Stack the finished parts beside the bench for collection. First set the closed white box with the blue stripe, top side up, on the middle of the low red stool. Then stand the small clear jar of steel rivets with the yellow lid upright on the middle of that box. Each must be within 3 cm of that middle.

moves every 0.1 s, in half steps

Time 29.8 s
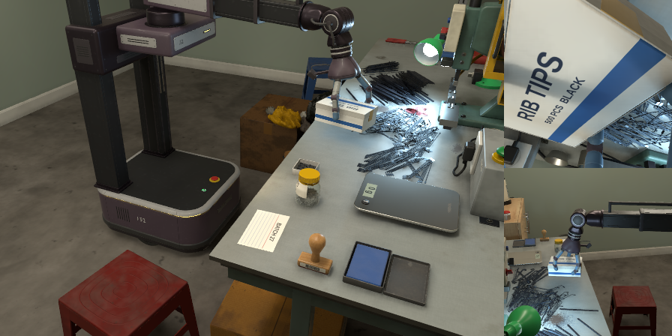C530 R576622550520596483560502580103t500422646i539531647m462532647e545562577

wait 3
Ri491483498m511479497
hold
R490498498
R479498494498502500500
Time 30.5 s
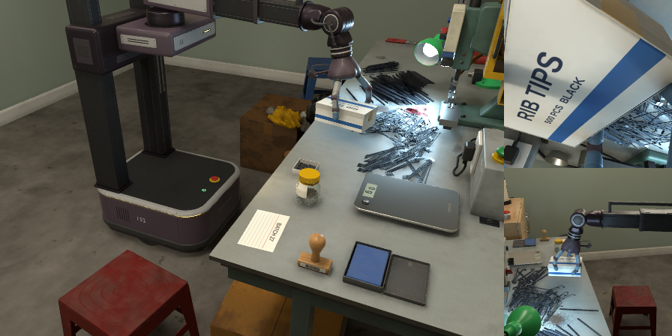C530 R576622550520596483560502580103t500422646i539531647m462532647e545562577

R452498484500506500500
R423500475500510500500
R393500464500514500500i491482498m510478497
R369500458500518500500
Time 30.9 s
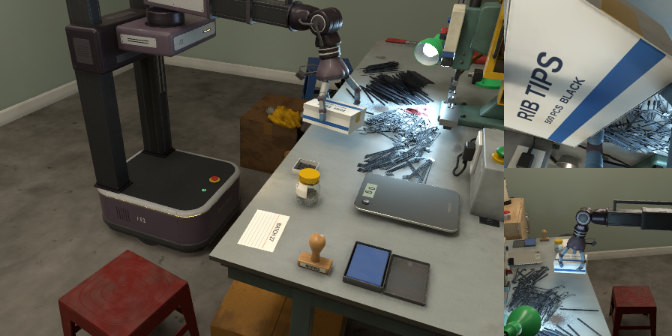C530 R565621546520596482564501577103t500422646i539531647m462532647e535562574

R358500454498520500500
R352500451498522502500
R352500451500524502500
R350500450500524502500
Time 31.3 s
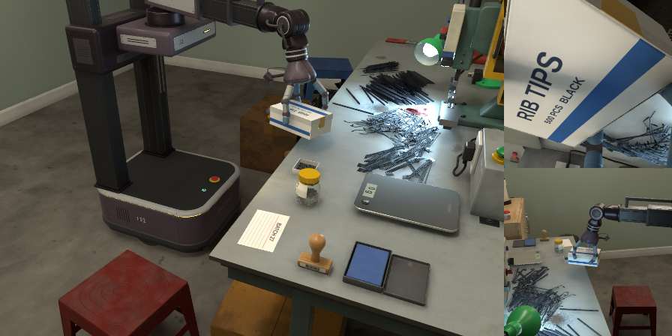C530 R540621538517596479573502568103t500422646i539531647m461532647e513562570

R350500450500524500500
R350500450500524500500
R352500451500526502500
R352500451500526502500i492482498m510478497
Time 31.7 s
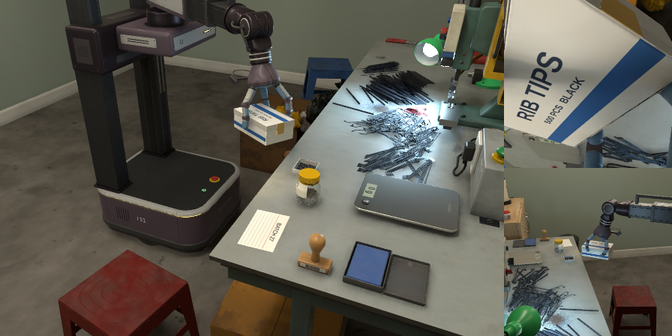C530 R514622529514596477583501556103t500422646i539531647m461532647e492562564

R352498451500526502500
R352498451498526502500
R352500451498526502500
R352500451500526502500
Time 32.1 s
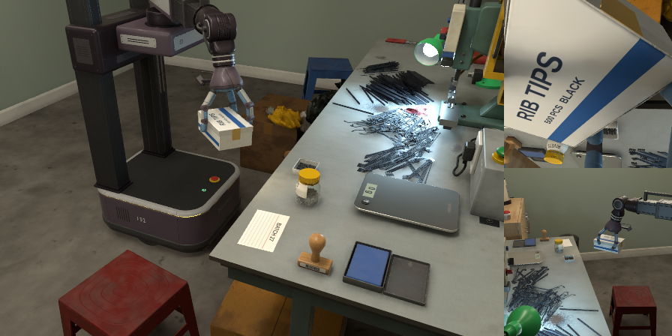C530 R491621521511596475589501545103t500422646i539531647m461532647e472562559

R350500450500526502500
R350500450500526502500
R352500451500526502500t499521505i493482498m509477497
R352500451500526500500
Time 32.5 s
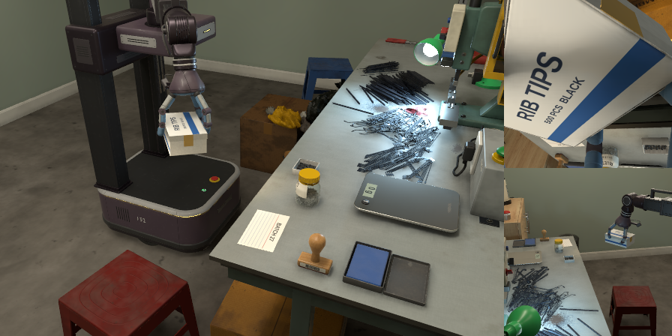C530 R462622511506596474596502528103t500422646i539531647m461532647e453562552

R352498451500526500500
R350498450500526502500
R352498451500526502500
R356500451500526502500
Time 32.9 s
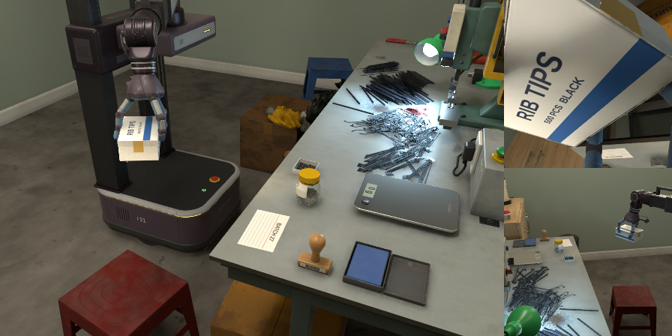C530 R436621503502596473599501513103t500421646i539530647m461532647e433562544

R370500456500522502500
R387500463500518502500
R416500472498514502500t499522505i494483498
R442500482
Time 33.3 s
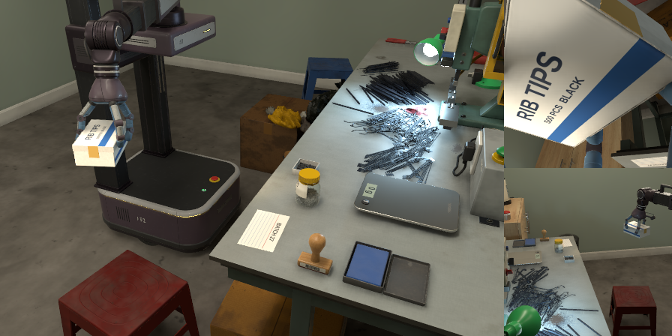C530 R416621496499596473600501502103t500421646i539530647m461532647e417562537

R467500490500506502500
hold
hold
hold
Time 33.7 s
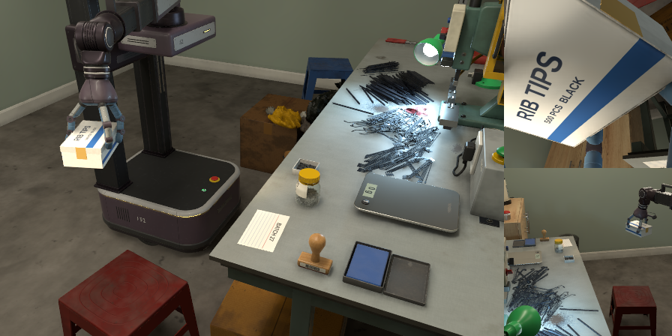C530 R411622494498596473600502499103t500421646i539531647m461532647e414562536

R500498500
R500500500t499522505i495482498m508477497
R500506500e498508502
R500514500e498516502
R500522500e500524502
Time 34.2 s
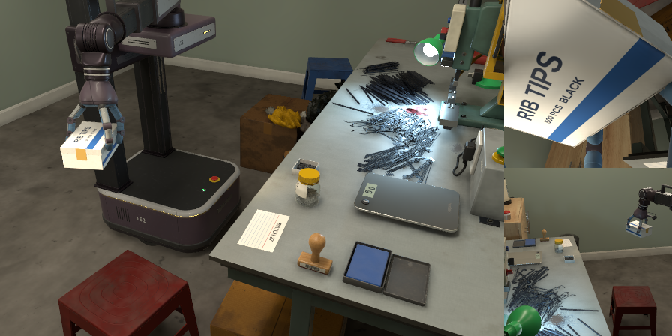C530 R411623494498596473600502499103t500421646i539530647m461531647e414563536

R500530500e500532502
R500538500e500540502
R500546500e500546502
R500554500e498550500
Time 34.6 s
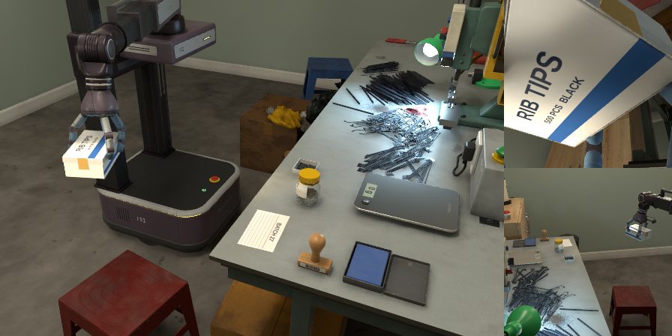C530 R411629494498596473600502499103t500421646i539530647m461531647e414569536

R502560500t499522505i496482498m508476497e498554498
R502568502e499556496
R502566502e498556498
R500566500e498556498
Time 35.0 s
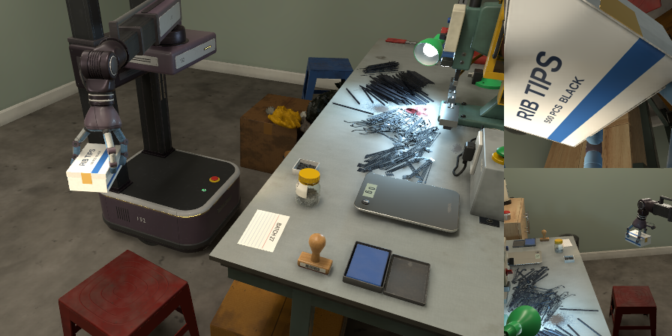C530 R411640494498597474600502499103t500421646i539530647m461531647e414579535

R500566500e498556498
R500568500e498556498
R500566500e498556500
R500566500e498556500
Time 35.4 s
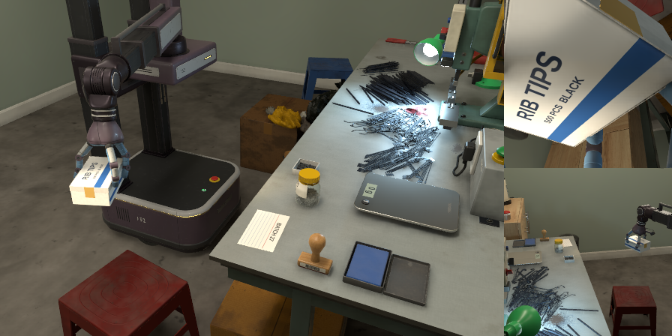C530 R411650494498597474600502499103t500421646i539530647m461531647e414589535

R500564500e498556502
R500566502e498556502
R500566502t499522505i497483499m507476497e498556502
R500566500e498556500
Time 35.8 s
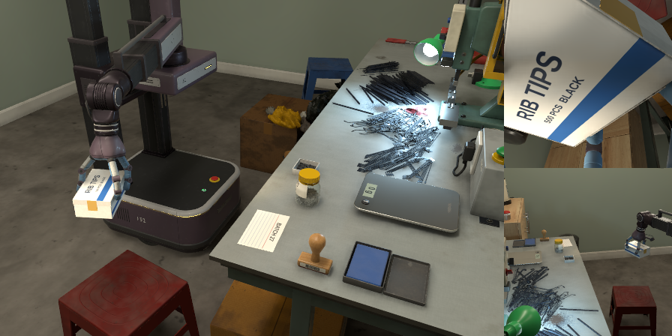C530 R411660494498597474600502499103t500421646i539530647m461531647e414599535

R500566500e500556500
R500568500e500556498
R500564500e500556500
R500566500e500556500
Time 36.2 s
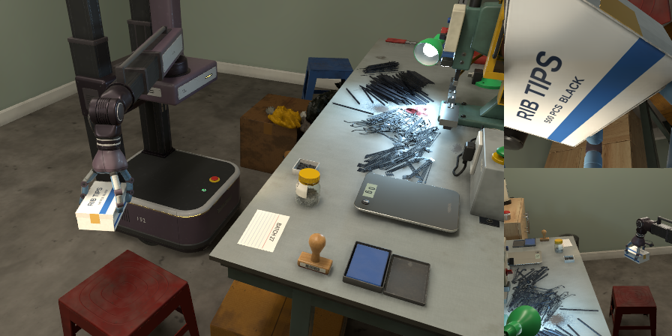C530 R411670494498597474600502499103t500421646i539530647m461531647e414609535

R500566500e500556500
R502566500e500556500
R502568500e500556500
R500568500e500556500
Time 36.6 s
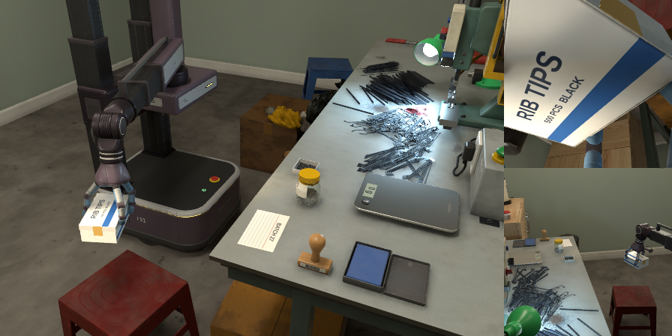C530 R411680494498597475600502499103t500421646i539530647m461531647e414619535

R500568502e498556500
R500566502e498556502
R500566502e500556502
R500564500e500556502
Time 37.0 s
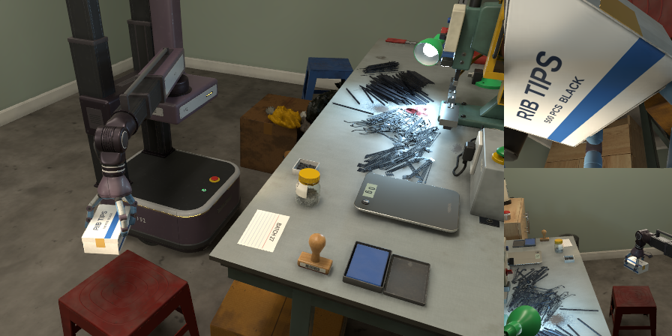C530 R411690494498597474600502499103t500421646i539530647m461531647e414629535

R500566500e498556500
R500566500e498556500
R500566500e498556500
R500564500t499522505i497482498e500556500
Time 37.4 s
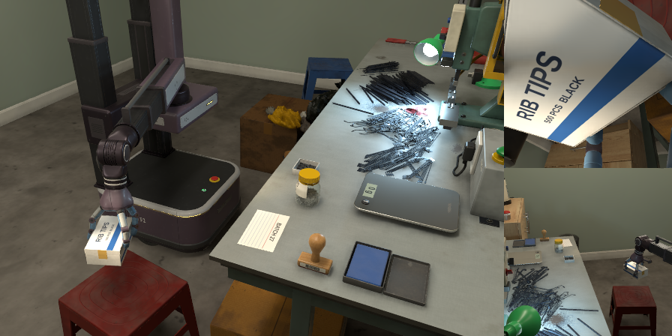C530 R411700494498597474600502499103t500421646i539530647m461531647e414639535

R500566500e500556500
R500566500e500556500
R500566500e500556500
R502564500e500556500
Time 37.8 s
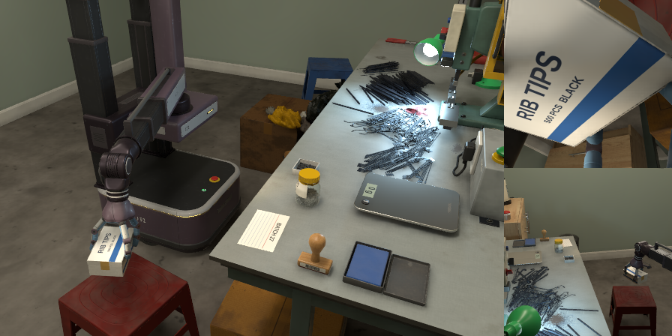C530 R411710494498597474600502499103t500421646i540530647m462531647e414649535

R502562500e500556502
R500556500t499523505e499556506
R500546500e499550506
R500536500e499538506
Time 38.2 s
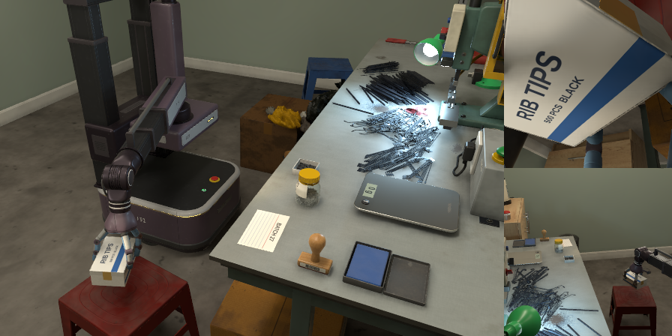C530 R411719494498596473600502499103t500421646i540530647m462531647e414659536

R500524500e499526504
R500514500e500516502
Re498508502
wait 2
R500502500
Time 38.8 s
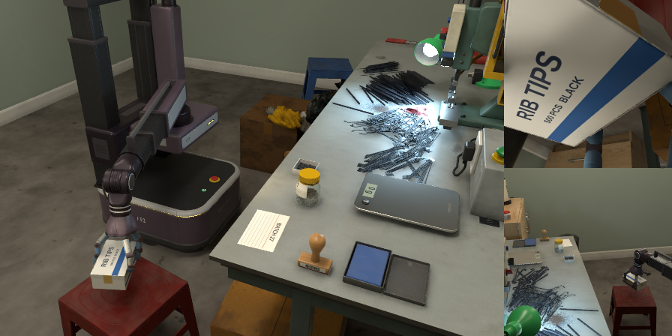C530 R411721494498596473600502499103t500421646i540530647m462531647e414662536

R500512500e500514502
R500528502e500530502
R500546502e498542500
R500562500e498552498
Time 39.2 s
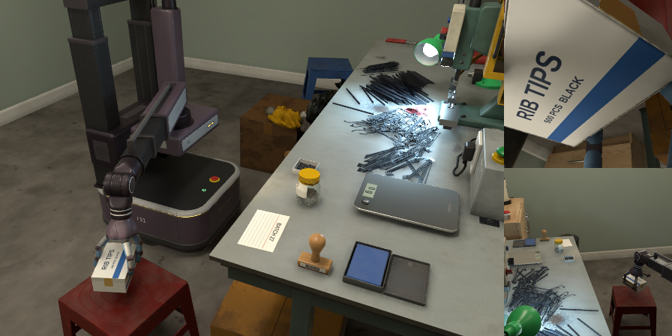C530 R411725494498596473600502499103t500421646i540530647m462531647e414666536

R500568500e499556494
R500566500e499556496
R502566500e500556498
R502566500e500556500
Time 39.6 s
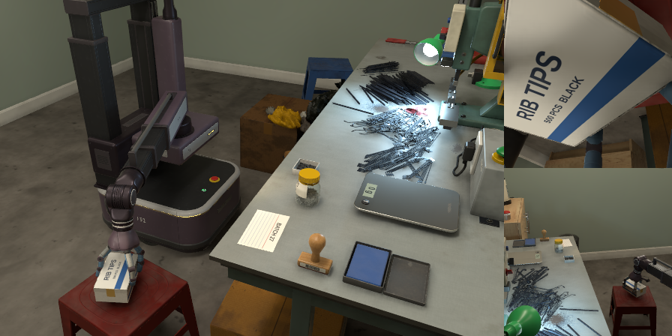C530 R411736494498597474600502499103t500421646i540530647m462531647e414676535

R500558500t499523505i498482498e499556504
R500542500e499546508
Re499526506
hold
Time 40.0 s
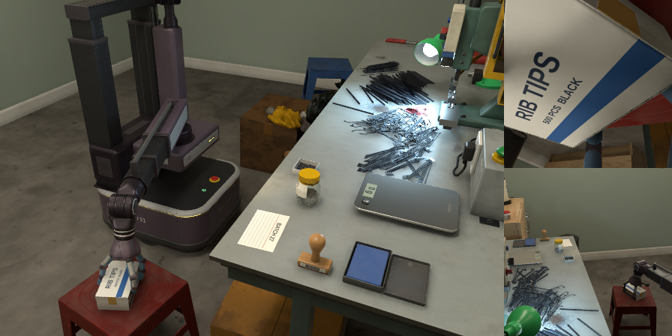C530 R411743494498596473600502499103t500419645i539529646m461530647e414684536

Rt500523506i489487499m513485498
hold
hold
hold
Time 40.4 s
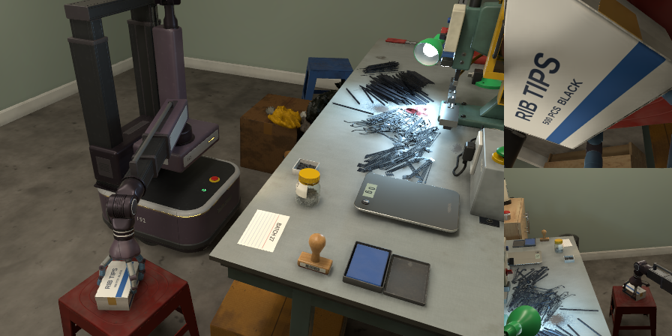C530 R411743494499596473600501499102t500420645i537531646m462531647e414684536

R502502498t500512504i494493500m507492499
Rt500501500i500499500m500499500
Rt500499500i501500500m499500500
Rt500499500i503499500m497500500
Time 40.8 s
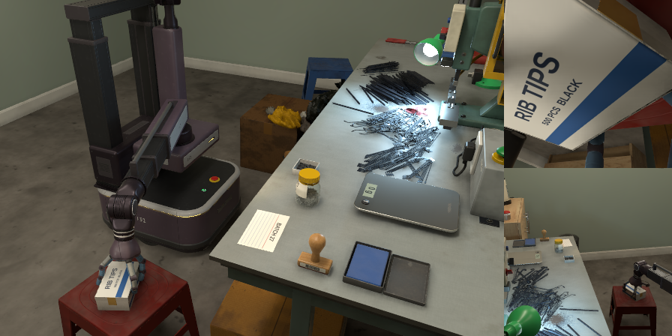C530 R411743494498596473600502499106t500416644i537533646m462533646e414684536

Rt500500501i503500500m497500500
R502500500500500500500t500500501i504500500m496500500
Rt500499501i513503500m487503500
Rt500499501i526509499m473507499
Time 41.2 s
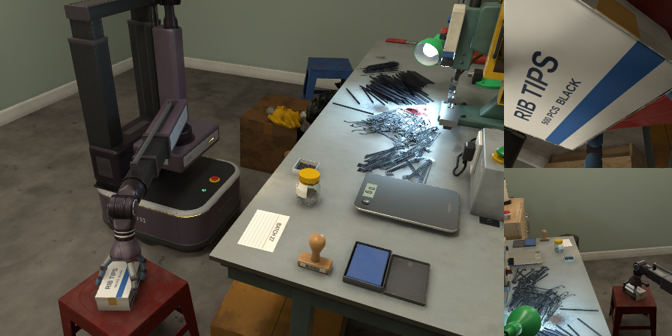C530 R411743494498596473600502499118t500413644i545534646m454535647e414684536

Rt500496498i530508499m471508499
Rt500493494i523507499m477507498
Rt500487490i514504498m487504498
Rt500492495
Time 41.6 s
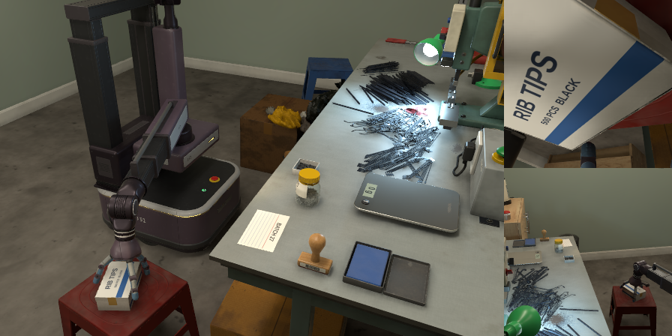C530 R412743494498596473600502499142t500403637i573543645m426543645e414684536

Rt500500501i502500499
Rt500506504
Rt500507505
Rt500506504
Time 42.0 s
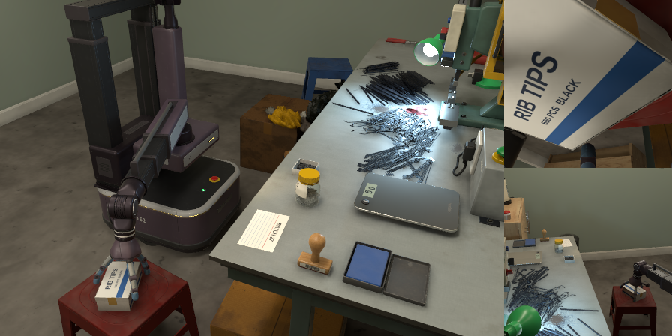C530 R411743494498596473600502499142t500408641i574543644m425543645e414684536

Rt500505503
Rt500505503
Rt500504502
hold
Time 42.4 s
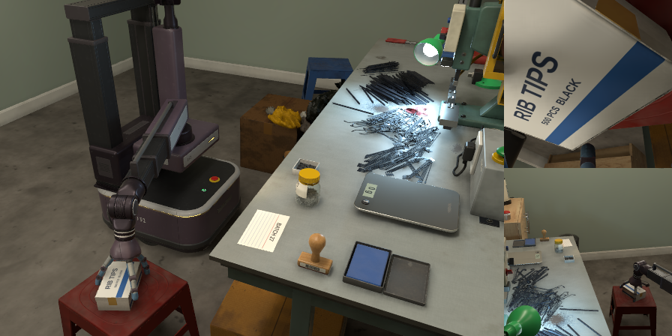C530 R411743494498596473600502499142t500414645i574543644m425543645e414684536

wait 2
R500494500
R500480500e500482502
R500462500e500464502
R500444500e499450504
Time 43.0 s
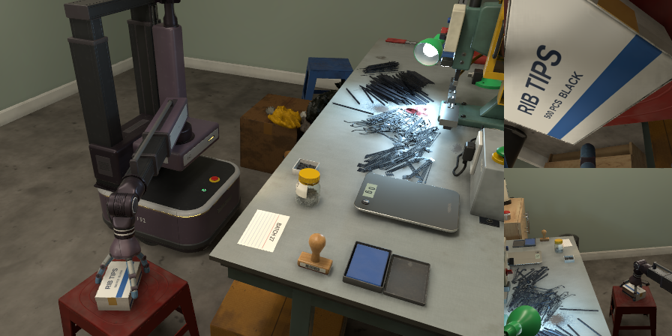C530 R411741494498596473600502499142t500414645i574543644m425543645e414681536

R500432500e501444508
R500430500e501444508
R500432500e501444506
R500432500e499444504
